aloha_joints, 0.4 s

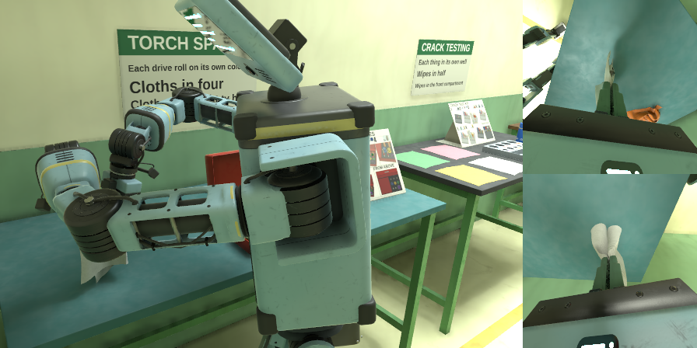R joints 106 42 -105 115 -97 70 -154, 430 -153 177, 19 10 -98, -74 67 -7, 3. L joints 85 0 -75 67 -101 91 117, 485 -72 177, -4 -17 -98, 80 -59 7, 2. Torso joints 517. Base. Camera 97 871 665, -5 -94 -32, -100 4 4
[1.490, 0.002, -1.308, 1.161, -1.760, 1.584, 2.044, 0.02, 1.844, 0.729, -1.830, 2.005, -1.701, 1.229, -2.685, 0.03, 0.517, 0.000, 0.000, 0.000]

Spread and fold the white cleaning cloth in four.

[1.514, 0.121, -1.269, 1.360, -1.763, 1.584, 2.116, 0.03, 1.912, 0.654, -1.800, 2.047, -1.716, 1.312, -2.594, 0.03, 0.517, 0.000, 0.000, 0.000]
